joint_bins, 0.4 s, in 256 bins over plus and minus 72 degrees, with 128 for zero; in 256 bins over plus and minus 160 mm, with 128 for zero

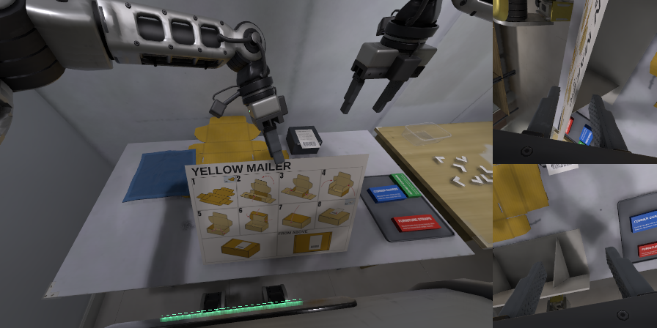R joints 110 60 -94 98 -79 101 -140, 438 -310 333, 0 0 -100, -1 -100 0, 70. L joints 106 4 -108 78 -36 74 -26, 358 -95 276, -47 -30 -83, 87 -1 -49, 35. Torso joints 443. Base. Head -5 50. Camera 116 -7 543, 63 -6 -77, -9 -100 0

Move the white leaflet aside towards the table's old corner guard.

128 128 128 128 128 128 128 162 123 125 125 133 124 118 131 81 128 128 128 128 128 128
